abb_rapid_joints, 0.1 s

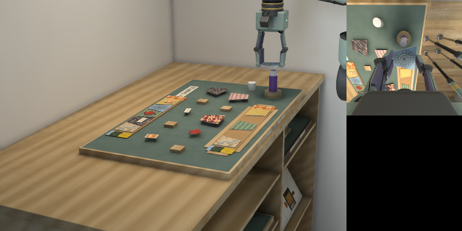R joints 110 107 -68 113 -65 103 -73, 491 -308 140, 0 0 -100, -99 14 0, 55. Torso joints 618. Camera 261 1292 527, 31 -89 -33, -95 -31 -4
MoveAbsJ [109.7,106.9,-68.0,112.7,-65.2,102.6,-72.6], vmax, fine, tool0;
g_MoveTo 54.7;
Set_torso [617.5];

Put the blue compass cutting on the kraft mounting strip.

MoveAbsJ [108.2,107.9,-66.6,118.5,-62.4,100.7,-65.0], vmax, fine, tool0;
g_MoveTo 46.1;
